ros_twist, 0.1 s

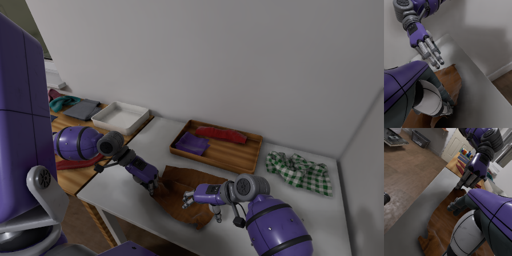R 411 -169 853, 0 14 -99, 0 99 14, 96, tips 15 -13 123, 24 106 124, 6 106 126, -10 41 66. L 410 28 852, 0 -13 -99, -4 99 -13, 0, tips 9 -43 125, 17 -50 125, 7 -45 63, -10 -43 56. Base. Camera 88 -302 1468, 71 34 -61, 41 -91 -3

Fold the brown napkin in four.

right_twist: {linear: {x: 0.000, y: 0.000, z: 0.000}, angular: {x: 0.00, y: 0.00, z: 0.00}}
right_gripper: {position: 0.096}
right_thumb: {thumb_x: -0.001, thumb_y: 0.019, thumb_z: 0.002}
right_index: {index_x: -0.006, index_y: -0.034, index_z: 0.002}
right_middle: {middle_x: 0.003, middle_y: -0.010, middle_z: -0.002}
right_ring: {ring_x: 0.000, ring_y: 0.000, ring_z: 0.000}
left_twist: {linear: {x: 0.000, y: 0.000, z: 0.000}, angular: {x: 0.00, y: 0.00, z: 0.00}}
left_gripper: {position: 0.000}
left_thumb: {thumb_x: 0.000, thumb_y: 0.000, thumb_z: 0.000}
left_index: {index_x: 0.000, index_y: 0.000, index_z: 0.000}
left_middle: {middle_x: 0.000, middle_y: 0.000, middle_z: 0.000}
left_ring: {ring_x: 0.000, ring_y: 0.000, ring_z: 0.000}
cmd_vel: {linear: {x: 0.000, y: 0.000}, angular: {z: 0.00}}
